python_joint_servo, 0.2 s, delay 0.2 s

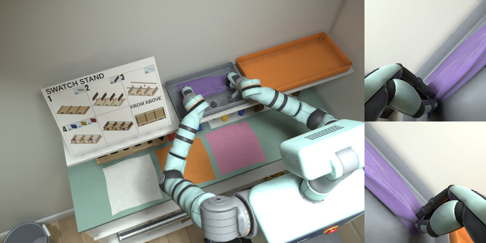R joints 49 20 -38 91 34 -93 79, 588 -62 376, 29 0 -96, 96 1 29, 0, tips 11 33 104, 18 44 105, 3 43 105. L joints 42 23 -28 96 35 -91 68, 588 132 375, 29 0 -96, -96 -1 -29, 0, tips 13 -29 104, 18 -40 105, 4 -40 105. Torso joints 453. Base. Camera -154 376 1449, 51 -15 -85, -34 -94 -4
right.servo_j([0.859, 0.344, -0.665, 1.581, 0.596, -1.626, 1.373])
right.gripper.move(0.000)
right.move_thumb(0.011, 0.033, 0.104)
right.move_index(0.018, 0.044, 0.105)
right.move_middle(0.003, 0.043, 0.105)
left.servo_j([0.728, 0.408, -0.488, 1.671, 0.613, -1.595, 1.192])
left.gripper.move(0.000)
left.move_thumb(0.013, -0.029, 0.104)
left.move_index(0.018, -0.040, 0.105)
left.move_middle(0.004, -0.040, 0.105)
torso.move(0.453)
base.move(0.000, 0.000, 0.000)

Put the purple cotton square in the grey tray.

right.servo_j([0.836, 0.330, -0.649, 1.601, 0.655, -1.698, 1.378])
right.move_thumb(0.013, 0.042, 0.101)
right.move_index(0.017, 0.037, 0.103)
right.move_middle(0.004, 0.040, 0.103)
left.servo_j([0.710, 0.408, -0.486, 1.696, 0.680, -1.671, 1.217])
left.move_thumb(0.013, -0.039, 0.101)
left.move_index(0.017, -0.034, 0.103)
left.move_middle(0.004, -0.038, 0.104)
